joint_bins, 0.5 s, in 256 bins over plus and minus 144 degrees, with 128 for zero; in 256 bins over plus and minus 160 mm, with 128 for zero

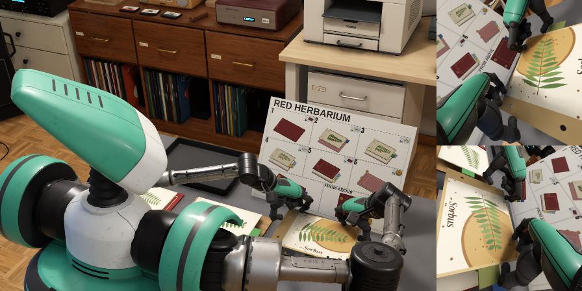R joints 77 70 -83 81 119 -52 -61, 538 -352 47, 3 4 -100, 55 83 5, 31, tips 15 15 108, 16 78 107, 6 44 74, -10 40 66, -21 39 59. L joints 67 0 -70 73 38 -60 25, 540 -182 45, 4 -2 -100, -73 68 -5, 30, tips 15 -16 107, 16 -78 108, 6 -44 74, -10 -40 66, -21 -39 60. Torso joints 237. Base. Camera -616 -643 1131, 72 42 -56, 46 -88 -7

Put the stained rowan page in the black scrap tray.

128 128 128 128 129 128 127 38 128 128 127 128 128 128 128 128 128 128 128 128 128 128 128 128 127 128 127 128 128 128 72 128 128 128 128 128 128 128 128 128 128 128 128 128 128 128 128 158 225 128
